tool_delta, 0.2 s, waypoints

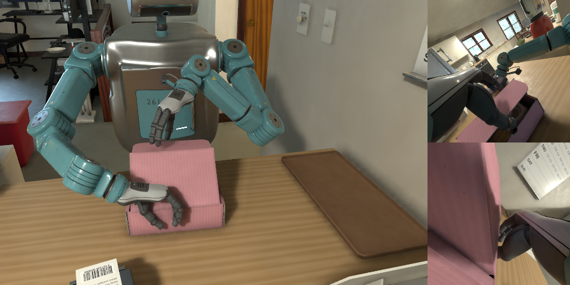R -105 542 613, 36 93 -3, 93 -35 13, 22, tips 15 28 124, 21 66 126, 4 65 125. L -134 408 790, -25 93 -27, 21 33 92, 80, tips 15 1 124, 21 -94 125, 4 -94 125. Base. Camera 593, 1 47 88, 100 -1 0

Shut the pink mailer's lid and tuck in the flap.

R500500500500500500499t500500500i501500500m500500500 L492491506501501500501t500500500i500501500m500500500
